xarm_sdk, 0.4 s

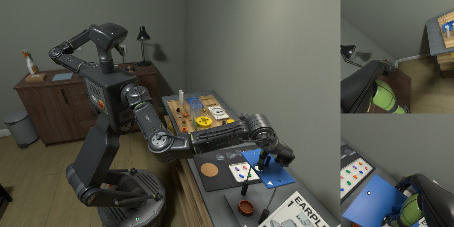R 207 -772 272, 0 -3 -100, 87 -49 1, 60, tips 15 7 124, 25 81 125, 6 81 125, -10 43 56, -22 42 50. L 312 482 386, 0 0 -100, -100 0 0, 96, tips 15 12 123, 21 -106 124, 4 -106 125, -13 -107 122, -28 -104 102. Base. Camera -376 -891 815, 56 62 -55, 73 -68 -3
right.set_servo_cartesian([207.4, -772.0, 271.7, 179.5, 1.5, 60.8])
right.set_gripper_position(529)
right.move_thumb(15.1, 6.7, 124.3)
right.move_index(24.6, 81.5, 125.2)
right.move_middle(6.1, 81.5, 125.0)
right.move_ring(-10.1, 42.9, 55.8)
right.move_little(-21.9, 41.8, 50.4)
left.set_servo_cartesian([311.9, 481.6, 385.8, -180.0, 0.0, -90.0])
left.set_gripper_position(850)
left.move_thumb(15.0, 12.0, 123.1)
left.move_index(21.1, -105.6, 124.2)
left.move_middle(4.0, -106.2, 125.3)
left.move_ring(-12.5, -106.9, 121.5)
left.move_little(-28.1, -104.4, 102.2)
base.move(0.0, 0.0, 0.0)

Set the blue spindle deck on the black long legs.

right.set_servo_cartesian([207.4, -771.9, 263.3, 179.5, 1.5, 60.8])
right.set_gripper_position(398)
right.move_thumb(16.5, 37.3, 119.9)
right.move_index(23.5, 66.9, 123.3)
right.move_middle(6.1, 66.7, 122.0)
right.move_ring(-10.4, 42.3, 56.1)
right.move_little(-21.4, 41.8, 50.3)
left.set_servo_cartesian([311.7, 481.9, 385.8, -180.0, 0.0, -90.0])
